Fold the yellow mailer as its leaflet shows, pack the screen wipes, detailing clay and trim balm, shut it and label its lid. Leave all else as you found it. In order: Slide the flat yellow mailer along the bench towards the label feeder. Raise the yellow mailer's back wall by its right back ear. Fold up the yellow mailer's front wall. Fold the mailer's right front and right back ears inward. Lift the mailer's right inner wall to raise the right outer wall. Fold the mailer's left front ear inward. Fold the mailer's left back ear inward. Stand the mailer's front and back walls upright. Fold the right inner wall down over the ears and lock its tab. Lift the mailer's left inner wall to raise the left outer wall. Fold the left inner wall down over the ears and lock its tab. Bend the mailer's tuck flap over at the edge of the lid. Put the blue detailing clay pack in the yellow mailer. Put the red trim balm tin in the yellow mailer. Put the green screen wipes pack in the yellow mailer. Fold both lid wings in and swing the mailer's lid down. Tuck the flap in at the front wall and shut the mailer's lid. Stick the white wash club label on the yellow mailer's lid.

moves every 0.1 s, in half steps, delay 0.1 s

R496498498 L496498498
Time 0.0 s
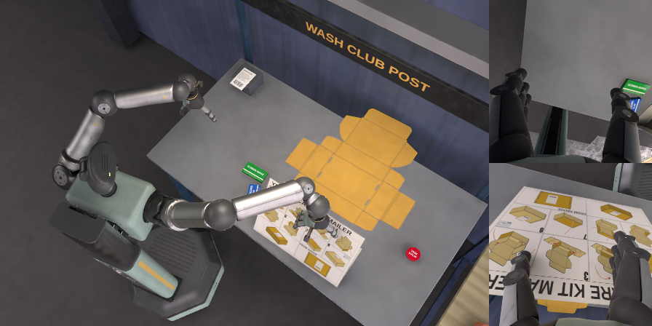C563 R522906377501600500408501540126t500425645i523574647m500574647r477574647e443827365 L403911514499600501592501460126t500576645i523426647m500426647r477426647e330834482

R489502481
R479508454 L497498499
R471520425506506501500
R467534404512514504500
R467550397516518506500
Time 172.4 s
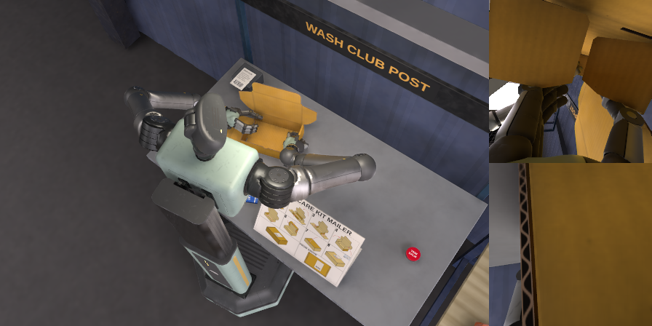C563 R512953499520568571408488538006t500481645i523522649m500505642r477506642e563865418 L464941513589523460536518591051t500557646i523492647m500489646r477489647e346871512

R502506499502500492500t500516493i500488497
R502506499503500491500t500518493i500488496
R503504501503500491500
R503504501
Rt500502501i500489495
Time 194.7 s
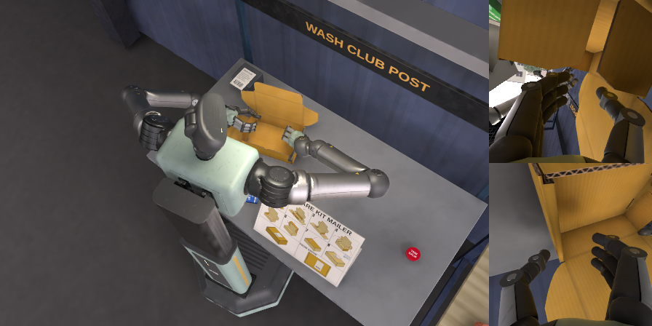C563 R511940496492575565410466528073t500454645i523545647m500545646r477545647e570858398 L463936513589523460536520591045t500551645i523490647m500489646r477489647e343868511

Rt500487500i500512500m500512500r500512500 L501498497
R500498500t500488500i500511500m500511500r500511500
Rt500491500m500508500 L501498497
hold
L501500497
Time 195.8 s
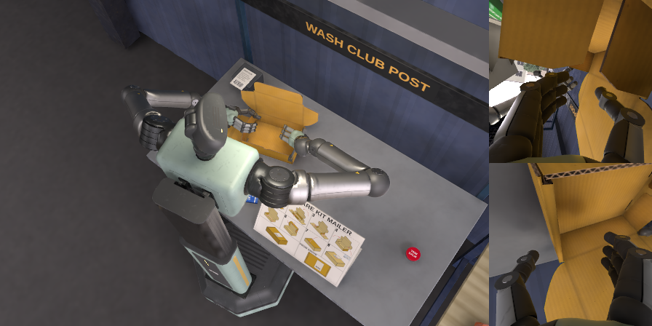C563 R510938496490577563410466528103t500439645i523559647m500560647r477559647e571856400 L462935512588524460535523591044t500547645i523487647m500485647r477485647e342868511

R456464517455496504500e470452631 L446468510472486533500i500484500m500486500r500486500
R431488527454500490500e437472671 L440466511467484537500i500492500
R426520533454502483500e405486680 L441470516466482540500m500497500
R436550534451502480500e381498667 L443476519466480540500
R460570522454500483500 L442484522466478540500
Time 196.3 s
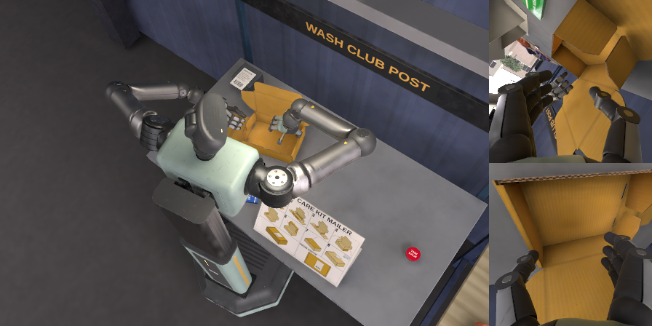C563 R495936502491597523409482538104t500439645i523559647m500560647r477559647e552846445 L446927516582543463506557582060t500540645i523463647m500462647r477463647e328852507

R486576512464500486500 L446492524470476537500
R501570502480500492500 L451500528471474539500
R503558498 L454510529471472539500
R503546498500500500500 L456520532472470538500
R502538499 L457530534474468537500
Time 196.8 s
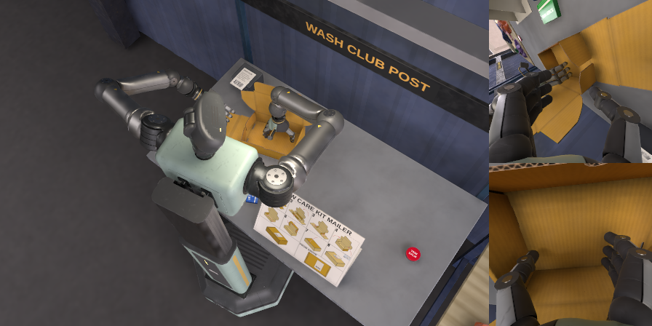C563 R491955505499600500409499541104t500439645i523559647m500560647r477559647e537854456 L431928525572562468463573558060t500540645i523462647m500462647r477463647e325847506

R500530500 L462542533476466536500
R501522497 L467550530477468535500
R501520497r500501500 L475552520487478523500
R502524496 L482548512495490511500
R502526496i500501500r500502500 L489530505
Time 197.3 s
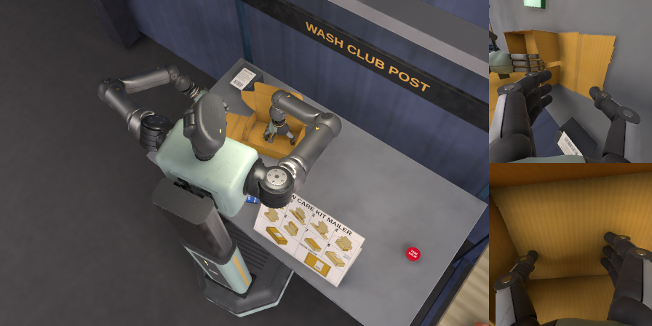C563 R491959505499600501409499540105t500437644i523559647m500559647r477558647e536856456 L422941532561574472432567530060t500540645i523462647m500462647r477463647e329850508

Rt500502501 L498510504
Rr500503500
Rt500503501 L503498501
Ri500502500m500501500r500504500
Rt500504501
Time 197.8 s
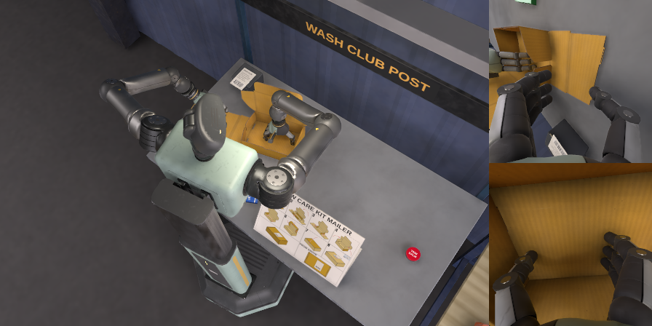C563 R491959505499600501409499540105t500437644i523559646m500560646r477559646e536856456 L421944533561574472432567530060t500540645i523462647m500462647r477463647e329851508

hold
Rm500501500r500504500 L504498502
Rr500505500
Rt500504502
L500498500
Rt500505502
Ri500502501 L505500497507508500500t500503500i500497500m500497500r500496500
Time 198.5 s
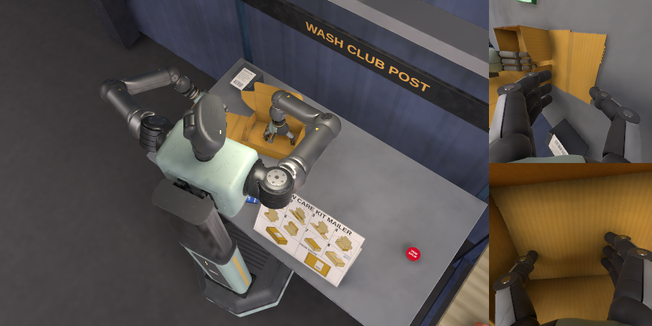C563 R491959505500600501409499540105t500437645i523560646m500560646r477559646e536856456 L421944533561574472432567530060t500540645i523462647m500462647r477463647e329851509

Rm500501501r500505501 L514506488521526498500t500506500i500493500m500493500r500493500
L522510483532540498500t500509500i500490500m500490500r500490500
Rr500505500 L525510480535544495500t500511500i500489500m500489500r500489500e512496511
Ri500502500m500499500 L525508483535546495500
L524508486534546496500
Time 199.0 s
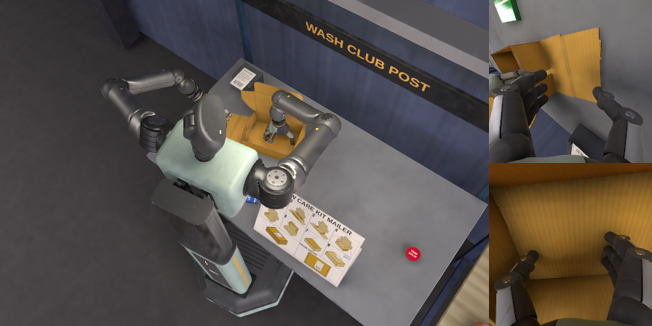C563 R491959505499600501409499541106t500438645i523560647m500561647r477560647e537856456 L425946529555579474449557564079t500548645i523452647m500452647r477452647e332851511

L526510485532546498500
Rt500505501m500499499 L529510485532548498500
Ri500502499r500505499 L528508488531548496500
L528506488529548497500
Ri500501499r500505499 L528508488528548498500
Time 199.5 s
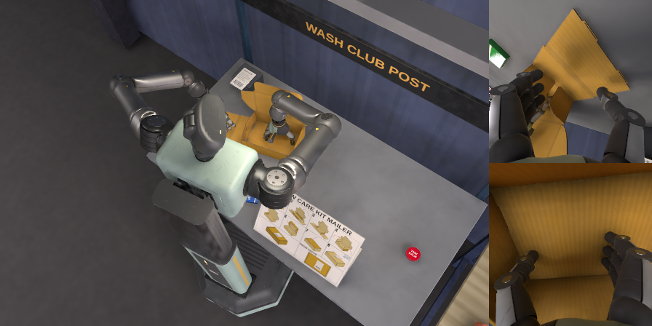C563 R491959505500600501409499541104t500438645i523561647m500560646r477560647e536856456 L432949526547585477486533593085t500552645i523450647m500449647r477449647e339852515

L531508489528550498500
Rt500505502m500500501r500505500 L532508490528550498500
L532506490526550499500
L530506491524550500500e545496523
R501526497i500500501 L532506493524552500500
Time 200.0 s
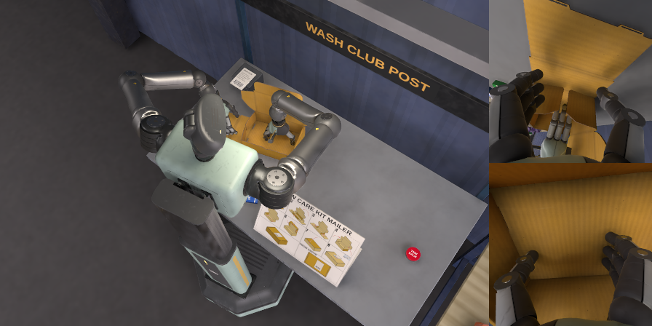C563 R491959505500600501409500541104t500438645i523561646m500559646r477561647e536856456 L440951523537591480533507594085t500552645i523450647m500449647r477449647e349853521

Ri500499501m500501501 L537506487520542501500
Rm500502501r500497500 L549506476511522502500
Rt500507501r500496500 L560504471505506504500
Rr500496500 L561502473504498507500
Ri500498500 L561502473506498508500
